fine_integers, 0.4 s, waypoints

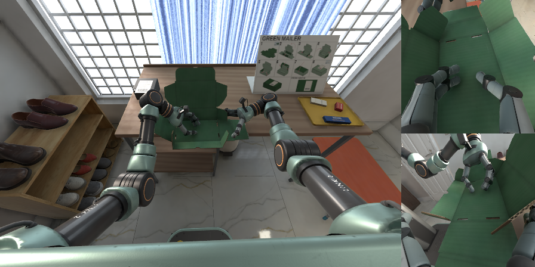R 579 -117 828, -27 92 -27, 94 20 -26, 126, tips 0 -102 125, 12 103 128, -12 101 129. L 581 7 802, 0 -70 -72, -97 16 -16, 29, tips 0 23 145, 12 -23 147, -12 -22 146. Base. Head -2 52. Camera 128 -3 1340, 61 -2 -79, -3 -100 0
57906,-11738,82773,-13464,-13508,-6966,12610,0,-10226,12539,1152,10324,12779,-1151,10149,12909,58131,744,80231,15830,-19897,8089,2901,0,2350,14525,1152,-2311,14698,-1151,-2211,14616,0,0,0,-347,9073

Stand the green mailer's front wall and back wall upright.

57220,-11174,79453,-13356,-16168,-9736,12610,0,-10282,12459,1151,10110,12910,-1152,10246,12808,57975,746,79231,15886,-19901,8010,3808,0,3250,14725,1152,-2299,14703,-1151,-2286,14637,14,-7,-1,-353,9092
